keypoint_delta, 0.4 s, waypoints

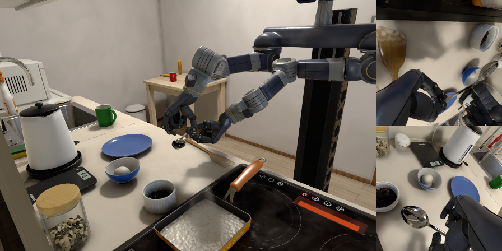R -38 319 700, 14 98 -13, -95 17 26, 17, tips 17 24 106, 17 69 108, 6 43 74, -10 41 66, -22 39 60. L -10 334 766, -99 -10 7, 11 -98 18, 0, tips 16 -40 123, 24 -51 126, 7 -50 125, -10 -42 56, -22 -42 51. Camera 447, -2 38 93, 100 6 0

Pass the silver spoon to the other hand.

R496476504504499499496501501t500500500i500500500m500500500r500500500l501500499 L500499500500502501500502501t504461477i493524487m497519488r500500500l500500500
